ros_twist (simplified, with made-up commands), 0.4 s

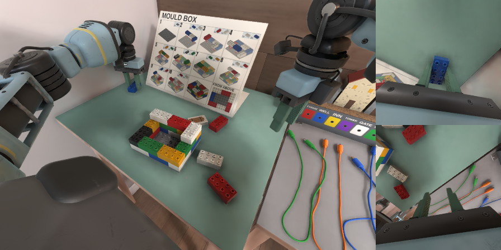R 551 41 129, -1 0 -100, 92 -39 -2, 41. L 560 618 14, -1 1 -100, -40 92 1, 31. Base. Head 38 43. Camera 208 50 370, 58 44 -69, 61 -79 0

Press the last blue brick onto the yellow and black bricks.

right_twist: {linear: {x: 0.000, y: 0.000, z: 0.000}, angular: {x: 0.00, y: 0.00, z: 0.00}}
right_gripper: {position: 0.041}
left_twist: {linear: {x: 0.001, y: 0.001, z: 0.051}, angular: {x: 0.00, y: 0.00, z: 0.00}}
left_gripper: {position: 0.000}
cmd_vel: {linear: {x: 0.000, y: 0.000}, angular: {z: 0.000}}
head: {pan: 0.00, tilt: 0.00}
